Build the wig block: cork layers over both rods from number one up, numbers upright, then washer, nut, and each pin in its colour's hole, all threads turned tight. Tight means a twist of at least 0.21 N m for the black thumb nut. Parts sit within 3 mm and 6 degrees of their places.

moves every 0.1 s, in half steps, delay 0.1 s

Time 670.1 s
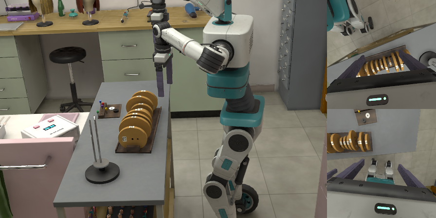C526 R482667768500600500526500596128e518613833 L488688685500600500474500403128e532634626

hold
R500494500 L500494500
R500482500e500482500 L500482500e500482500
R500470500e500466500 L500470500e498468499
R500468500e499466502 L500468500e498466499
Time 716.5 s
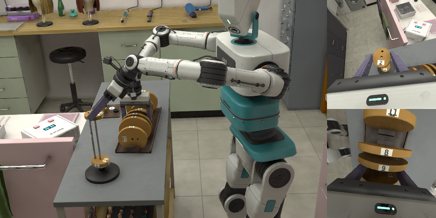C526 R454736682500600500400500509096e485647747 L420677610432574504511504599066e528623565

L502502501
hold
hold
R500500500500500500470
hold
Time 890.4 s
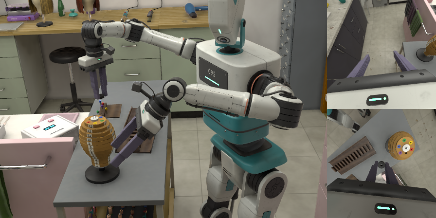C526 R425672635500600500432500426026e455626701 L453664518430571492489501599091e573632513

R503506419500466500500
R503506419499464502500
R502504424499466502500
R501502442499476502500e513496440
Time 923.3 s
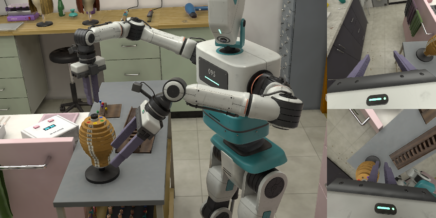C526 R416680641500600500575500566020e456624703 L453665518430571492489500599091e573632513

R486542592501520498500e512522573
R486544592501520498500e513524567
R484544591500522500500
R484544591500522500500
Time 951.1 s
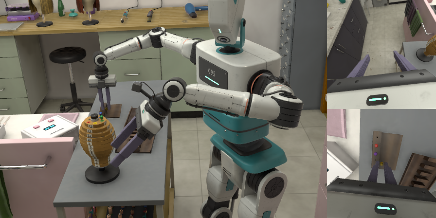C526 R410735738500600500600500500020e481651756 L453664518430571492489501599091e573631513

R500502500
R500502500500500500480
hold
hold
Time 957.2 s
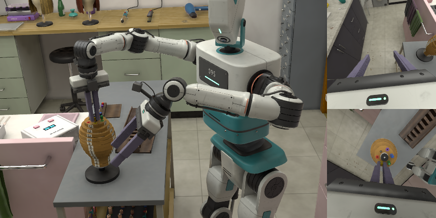C526 R424679602500600500590500544010e461625666 L453664518430571492489501599091e573631513

hold
hold
R500506500501500498510
R500500500501500498506
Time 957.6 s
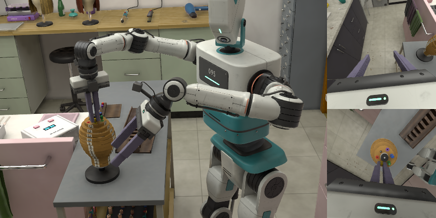C526 R424679602500600500590501544010e461626666 L453664518430571492489501599091e573631513

hold
R502496501
R502480501
R500462500
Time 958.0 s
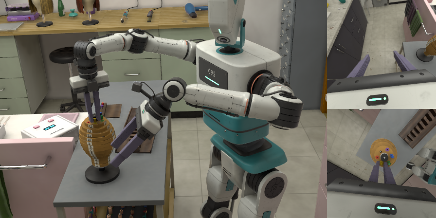C526 R424679602500600500590500544016e461626665 L453665518430571492489501599091e573632513

R499444509
R497440524500502500504
R492470551500504500500e492476551
R490510578500506500500e473488594
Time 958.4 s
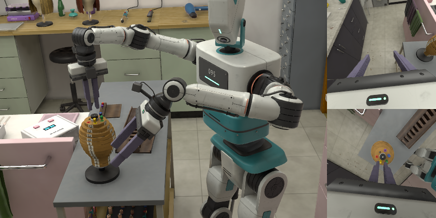C526 R424668604500600500590500543016e463621665 L453664518430571492489501599091e573631513

R486532595500510500500e470502613
R486540599500510500500e476510612
R488540600501508498500
R489540599501508498500
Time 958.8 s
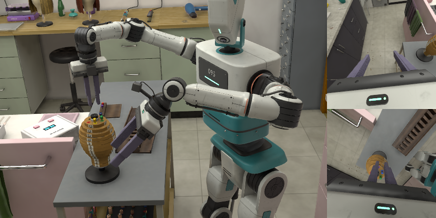C526 R420674626499600500593501537020e458621688 L453664518430571492489501599091e573631513

R488540600500510500500
R488540600500510500500
R488540600501508498500e511522582
R488542600501508498500e516522578
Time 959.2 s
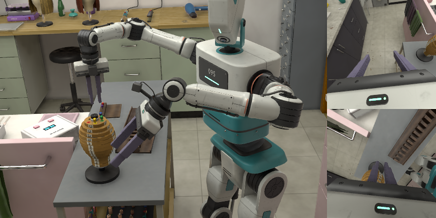C526 R418682646499600499595501531020e457626710 L453664518430571492489501599091e573631513

R486540599501510498500e521524576
R486540599500510500500
R488540600500508500500
R488540600503508499500
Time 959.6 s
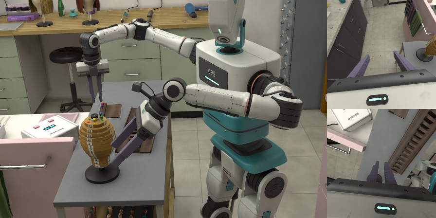C526 R414692671500600499597501524020e461632728 L453664518430571492489500599091e573632513

R486540599503510499500
R486540599500510500500
R488540600500508500500
R488540600502508501500e530518539
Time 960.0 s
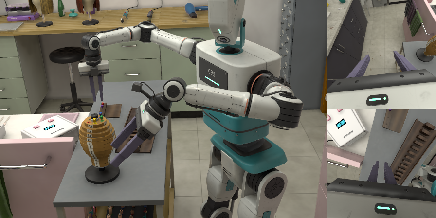C526 R411700691500600499598500518020e467639741 L453665518430571492489500599091e573632513

R486540599502510501500
R487538598500510500500
R488540600500508500500
R488542600502508501500
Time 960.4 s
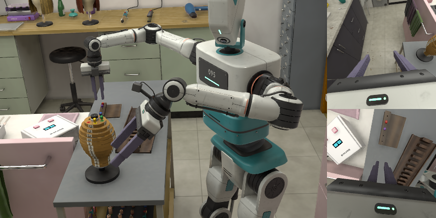C526 R408710716500600499600500510020e474644750 L453664518430571492489501599091e573632513

R486540599502510501500
R487540598500510500500
R488540591500508500500
R489540580502506501500
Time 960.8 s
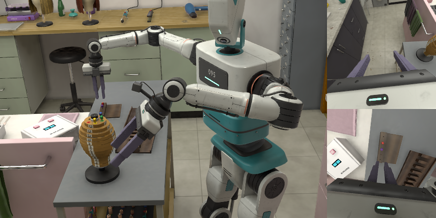C526 R405719738500600499600500503020e478648754 L453664518430571492489501599091e573632513

R492538551502504501500
R496536526502504501500e498498496
R498528511
R499518502
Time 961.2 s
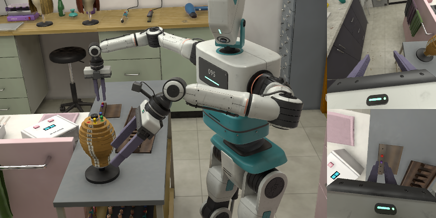C526 R403728748500600500600500499020e478650753 L453664518430571492489501599091e573632513

R500510500
hold
hold
R500502500
R500508500
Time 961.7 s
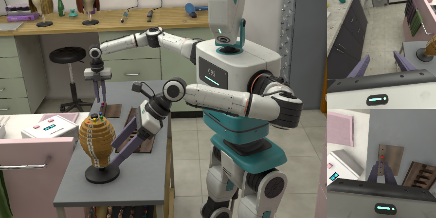C526 R403729748500600500600500500020e477650753 L453665518430571492489501599091e573631513

R500514500
R500516500
R501518498
R500518500
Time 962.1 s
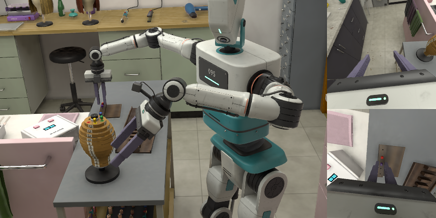C526 R403733748500600500600500500020e477650753 L453664518430571492489501599091e573631513

R500514500
R500508500
hold
hold
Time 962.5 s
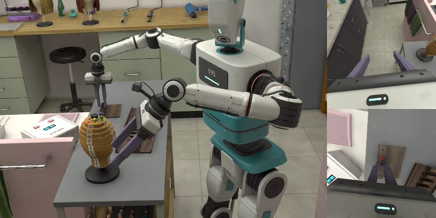C526 R403735748500600500600500500020e477651752 L453664518430571492489501599091e573631513

R500500500500500500480
hold
R500502500
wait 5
R500496500
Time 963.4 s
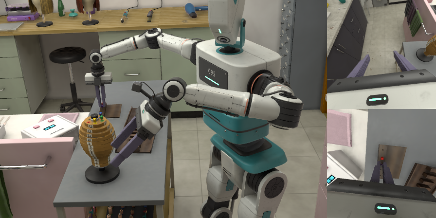C526 R403736748500600500600500500010e476651752 L453664518430571492489501599091e573631513

R500490500
R500478500
R500466500
R501446498
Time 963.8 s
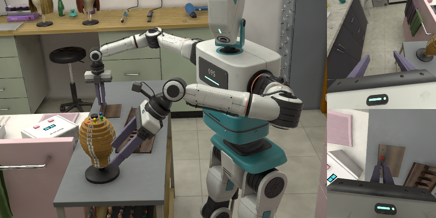C526 R403732748500600500600500500010e477650753 L453665518430571492489501599091e573631513

R501428494501498498500
R503418480501496498500
R504414467500494500500
R507412455500494500500
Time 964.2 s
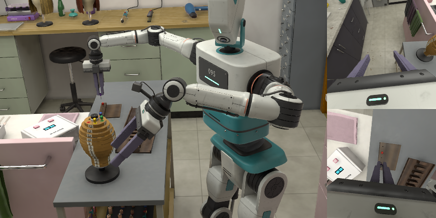C526 R403716745500600500600500502010e478648754 L453664518430571492489501599091e573631513

R507412446499492497500
R507412443499490497500e484472483
R505414442500492500500e487464483
R506416440500492500500e486468480
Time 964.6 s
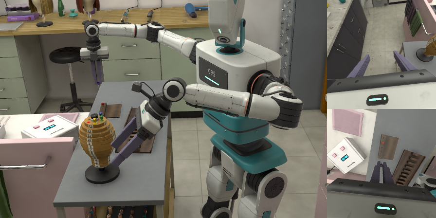C526 R405698735500600500600500507010e477644752 L453665518430571492489501599091e573631513

R508422437501492498500
R509432433499492497500
R508438430498490499500
R508446425500490500500
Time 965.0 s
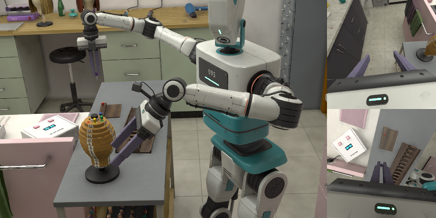C526 R407679719500600500599500514010e473637747 L453664518430571492489501599091e572632513

R510454419500492500500
R510464415500492500500
R510474412498492499500e481472462
R511482406498492499500
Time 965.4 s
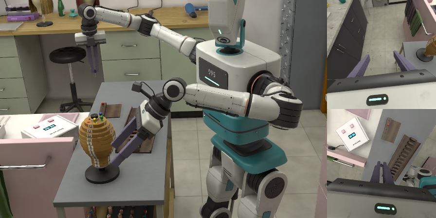C526 R410669701500600501598500521010e469631739 L453664518430571492489501599091e572632513

R513488402499490502500
R513496398500490500500
R512498397498492499500
R510500396498492499500e480480441
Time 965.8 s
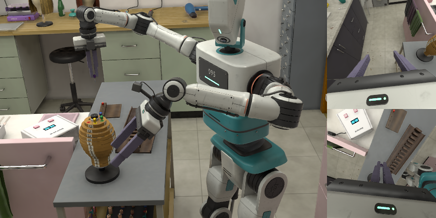C526 R413667679500600501596499528010e464626729 L453664518430571492489501599091e573632513

R513500395497492501500e480478436
R513500395499492502500
R512500397500490500500
R511500394498490499500
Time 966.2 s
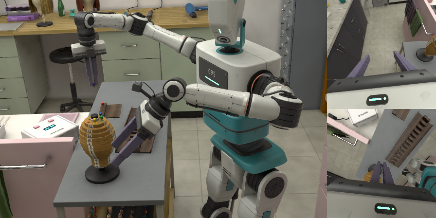C526 R416667655500600501594500534010e459622714 L453664518430571492489501599091e573631513

R513500395497492501500
R512500397499492502500e497488416
R512500400499492502500e502490412
R511504406499492502500e505498416
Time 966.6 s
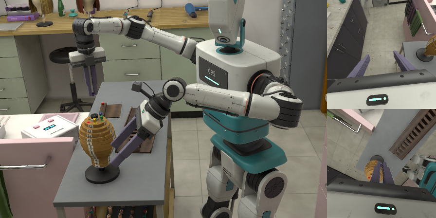C526 R419667632501600500592499540010e457620695 L453664518430571492489501599091e573631513

R510510419499494502500e507504427
R506520448500496500500e505508454
R501526475
R498524492
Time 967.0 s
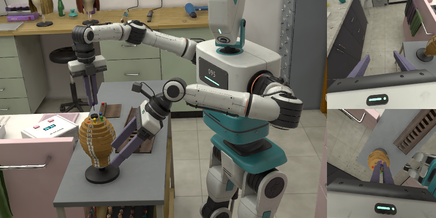C526 R421670617500600501590499544010e459621679 L453665518430571492489501599091e573632513

R500518500497498501500
R502508501
R500502500500500500500
hold
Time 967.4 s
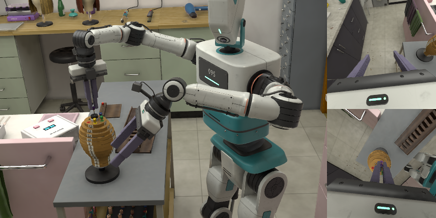C526 R421674616500600500589500545010e458622680 L453664518430571492489501599091e573631513

hold
hold
hold
R500502500
R499506502
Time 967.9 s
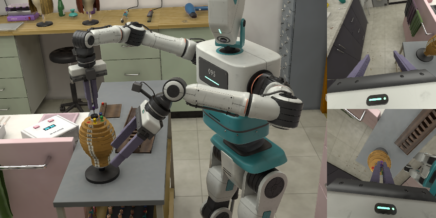C526 R421674616500600500590500545010e458623680 L453664518430571492489501599091e573631513

R499510502
R500512500
R500514500
R500516500
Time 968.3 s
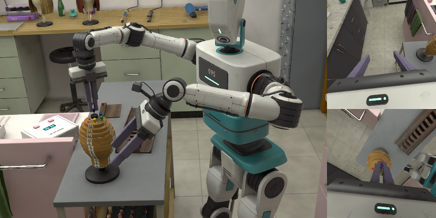C526 R421676616500600500590500545010e458623680 L453664518430571492489501599091e573631513

R500520500
R500522500
R500518500
R500514500
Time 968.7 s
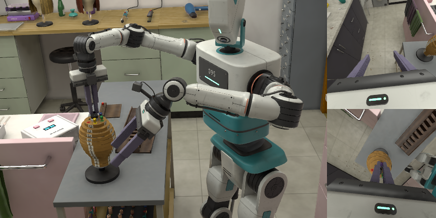C526 R421679617500600500590500544010e457625681 L453664518430571492489501599091e573631513

hold
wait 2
R500506500501500498510
R500500500501500498506
hold
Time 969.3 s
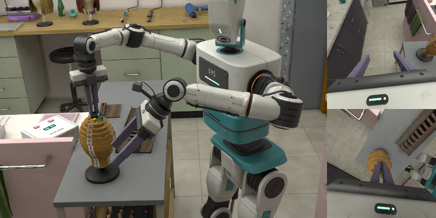C526 R421679617500600500590500544010e457625681 L453664518430571492489501599091e573632513

R500496500
R500482500
R502464501
R500446507
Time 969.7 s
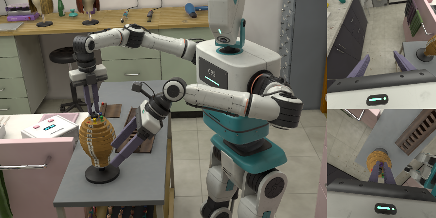C526 R421677617500600500590500544016e457624681 L453664518430571492489501599091e573632513

R497440520500498500504
R495468546500494500500e503482537
R491504572500492500500e493496573
R488530589500490500500e488512591
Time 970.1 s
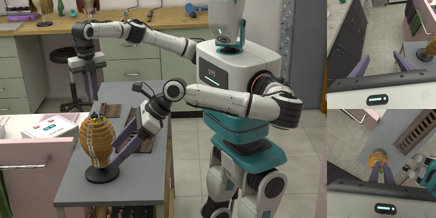C526 R420667622500600500589500546016e458620683 L453665518430571492489500599091e573632513

R487538593500488500500
R489540594500488500500
R491542595501488498500
R488542596501488498500
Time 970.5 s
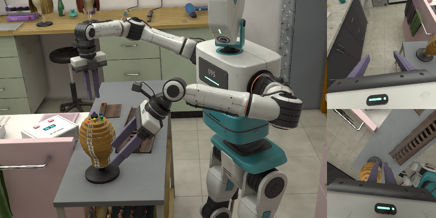C526 R418674639500600500585501553020e456624704 L453664518430571492489501599091e573632513

R488540596500488500500e513524578
R489540594500490500500e519522575
R489540594501490498500
R488542596501488498500
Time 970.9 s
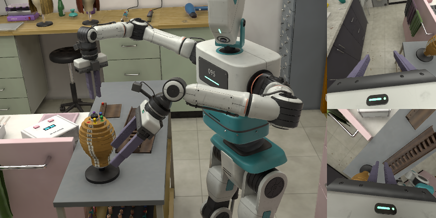C526 R415683661500600499580501560020e459630723 L453664518430571492489501599091e573631513

R488542596502488501500
R489540594502488501500
R489540594501488498500
R488540596501490498500
